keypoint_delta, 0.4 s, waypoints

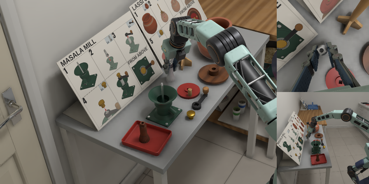R 33 1137 1519, -16 92 36, 91 0 42, 23. Camera 1202, -6 64 77, 100 9 0

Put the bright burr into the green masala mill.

R497440476508500503487500496
